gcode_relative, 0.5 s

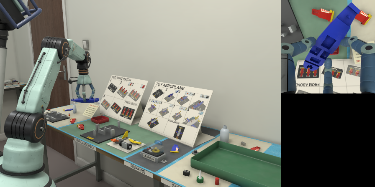R 446 307 175, 0 0 -100, 63 77 0, 55, tips 0 -36 147, 30 18 146, -30 18 146. Base. Camera -400 -969 518, 71 67 -21, 69 -73 -2

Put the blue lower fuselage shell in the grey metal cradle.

G91 G1 X0.0 Y0.0 Z0.0 A0.0 B0.0 C0.0 S40.1
M100 (base) -8.0 -21.2 -0.1
